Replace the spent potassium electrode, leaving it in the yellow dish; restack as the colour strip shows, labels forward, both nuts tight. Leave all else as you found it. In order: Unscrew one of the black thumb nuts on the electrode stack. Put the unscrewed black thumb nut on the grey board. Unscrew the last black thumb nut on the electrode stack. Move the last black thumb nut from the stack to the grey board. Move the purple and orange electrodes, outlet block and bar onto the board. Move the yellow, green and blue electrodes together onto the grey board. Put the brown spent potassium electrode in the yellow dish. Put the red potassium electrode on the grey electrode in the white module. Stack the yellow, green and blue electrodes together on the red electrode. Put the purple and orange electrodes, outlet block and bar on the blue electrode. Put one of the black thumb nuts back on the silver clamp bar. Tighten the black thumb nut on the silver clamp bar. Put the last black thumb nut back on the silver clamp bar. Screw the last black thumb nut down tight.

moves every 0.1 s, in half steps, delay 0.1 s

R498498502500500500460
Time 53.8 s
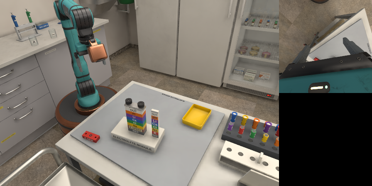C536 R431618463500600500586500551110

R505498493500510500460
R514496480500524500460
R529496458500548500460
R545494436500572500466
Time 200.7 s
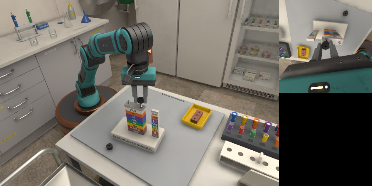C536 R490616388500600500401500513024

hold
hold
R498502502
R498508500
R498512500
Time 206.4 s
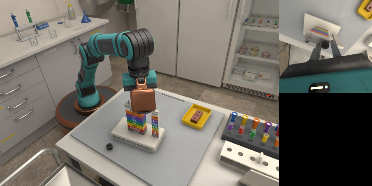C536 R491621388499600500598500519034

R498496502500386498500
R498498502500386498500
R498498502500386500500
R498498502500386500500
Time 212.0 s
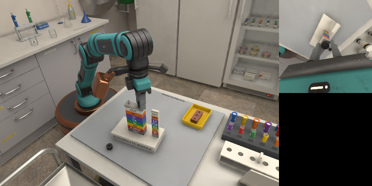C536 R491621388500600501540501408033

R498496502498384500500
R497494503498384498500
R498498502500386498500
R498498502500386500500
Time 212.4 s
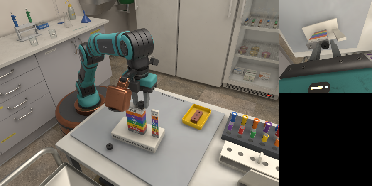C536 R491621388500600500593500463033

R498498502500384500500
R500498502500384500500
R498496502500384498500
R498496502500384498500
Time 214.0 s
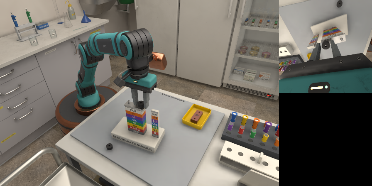C536 R491621388500600500410500545033

hold
hold
R498498502500500500500
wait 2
R498498502500518500467
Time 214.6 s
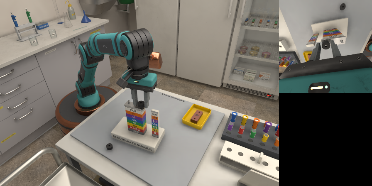C536 R491621388500600500408500538033

R498498502500540500500
R500498502500572500500
R500498502500596500500
R500498502500612500500
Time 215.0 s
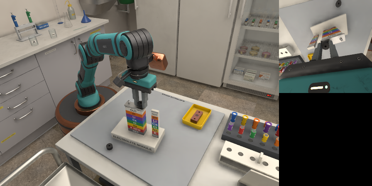C536 R490621388500600500424500565024

R500498502500616500500
R500498502500616500500
R500498502500616500500
R500498502500618500500
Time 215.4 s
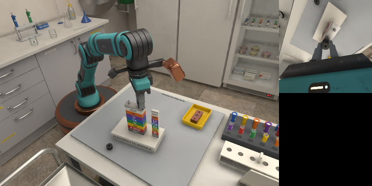C536 R490621388500600500481500598023

R502498500500618500500
R502498500500616500500
R502498500500616500500
R502498500498616500500
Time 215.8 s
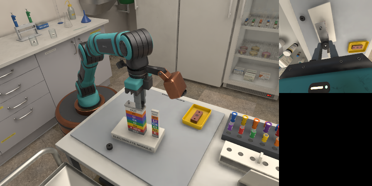C536 R490621389500600500563500578023

R502498500498618500500
R500498498498618500500
R500498498498616500500
R500498498498616500500
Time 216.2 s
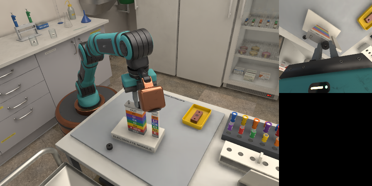C536 R490621389500600500598500520023

R500498498498616500500
R500498498500618500500
R500498498500616500500
R498498498500616500500
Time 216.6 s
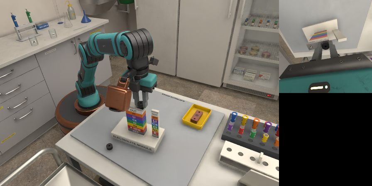C536 R491621389500600500584500446023

R498498498500616500500
R498498498500618500500
R498498498500618500500
R496498501500618500500
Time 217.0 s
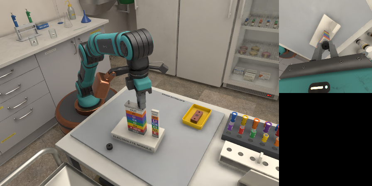C536 R491621389500600500523500403023

R496498501500610500500
R496498501500574502500
hold
hold
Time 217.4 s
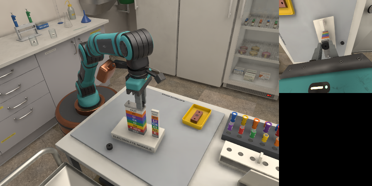C536 R491621388501600500456500410023

hold
R496498501500484500510
R496498501500462500500
R496498501500426500500
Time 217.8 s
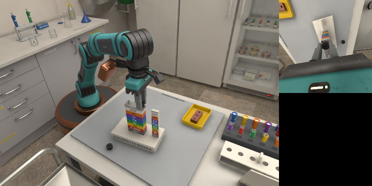C536 R491621388500600500456500410030

R498498502500398502500
R498498502500382500500
R500498502500378500500
R498496502498376500500
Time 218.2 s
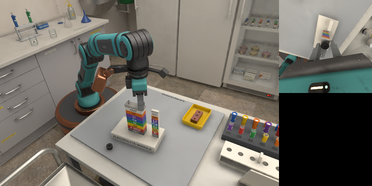C536 R490621388500600501515501401033

R499496504498376500500
R499496504500378498500
R498496502500378498500
R498498500500378498500
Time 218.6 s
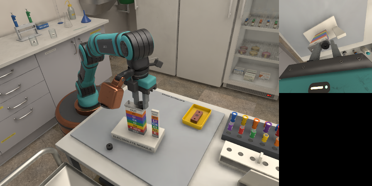C536 R491621388500600500583500444033

R498496502498376500500
R498496502500376500500
R498498502500378500500
R498498500500378498500
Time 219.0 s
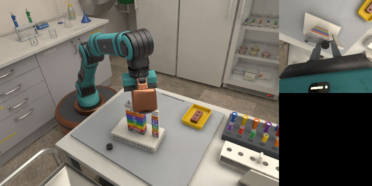C536 R491621388499600500597501523033

R498496502500378498500
R498496502500378498500
R498500502500378500500
R498498502500378500500
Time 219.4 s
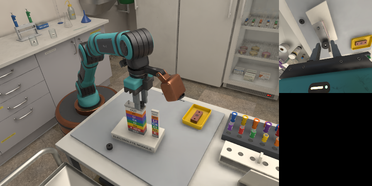C536 R491621388500600500541500591033

R498496502500376500500
R498498502502376500500
R498498500502384502500
R498498500500424500500
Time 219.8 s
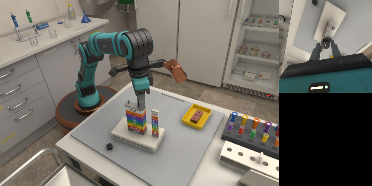C536 R491621388500600499470501595033

R498498502500466500500
hold
hold
hold
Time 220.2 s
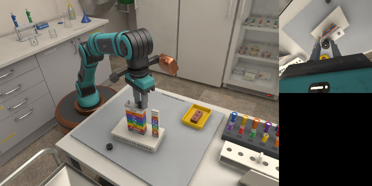C536 R491621388500600500440500580033

hold
R498496502500518500467
R498498502500540500500
R498498500500574500500
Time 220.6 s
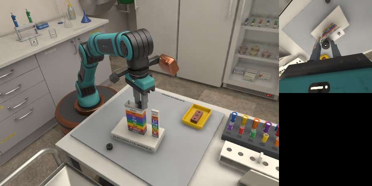C536 R490621388500600500443500582026

R498498500500602500500
R498498500500620500500
R498498500500624500500
R498498500500624500500
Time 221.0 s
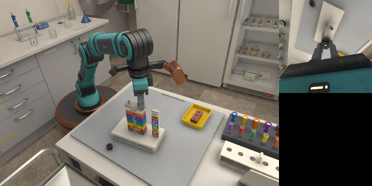C536 R490621388500600500499500600025

R500498500500624500500
R500498500500624500500
R500498500500622500500
R498498500498622500500
